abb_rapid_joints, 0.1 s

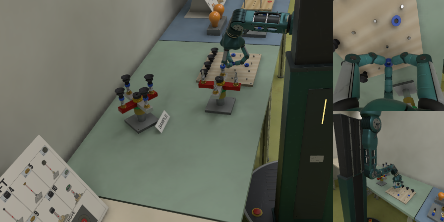R joints -76 -6 99 -33 -69 -123, 209 282 52, 0 0 -100, -92 -40 0, 15, tips 0 -16 135, 14 8 135, -14 8 135. Torso joints 813. Base. Camera -1213 316 877, 79 15 -59, 10 -99 -12
MoveAbsJ [-75.7,-6.3,99.1,-32.8,-69.0,-122.6], vmax, fine, tool0;
g_MoveTo 15.4;
Set_thumb [0.0,-16.1,135.4];
Set_index [13.9,8.1,135.3];
Set_middle [-13.7,7.9,135.3];
Set_torso [813.2];
Set_base [0.0,0.0,0.0];

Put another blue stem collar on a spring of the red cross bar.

MoveAbsJ [-80.8,-8.3,108.9,-31.4,-75.4,-127.1], vmax, fine, tool0;
g_MoveTo 0.3;
Set_thumb [0.0,-13.6,134.1];
Set_index [10.1,6.1,133.2];
Set_middle [-9.3,5.3,132.8];
